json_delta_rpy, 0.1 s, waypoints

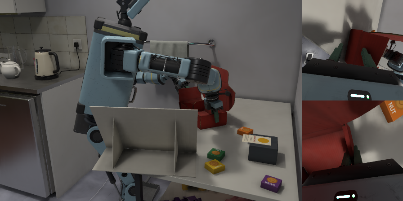R 519 -143 42, 21 3 -98, 21 -98 1, 9. L 459 158 75, 37 -73 -57, 12 -57 81, 57. Base. Camera -4 -1497 641, 12 94 -32, 99 -14 -3

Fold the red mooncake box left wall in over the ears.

{"right": {"position": {"x": -0.2, "y": 0.3, "z": -0.8}, "rotation": {"roll": -0.4, "pitch": 0.4, "yaw": 0.1}, "grip": 0.00}, "left": {"position": {"x": 4.9, "y": -23.4, "z": -5.1}, "rotation": {"roll": -0.5, "pitch": -0.2, "yaw": 0.0}, "grip": 0.74}, "base": {"forward": -0.1, "left": 0.1, "turn_left": 0.0}}
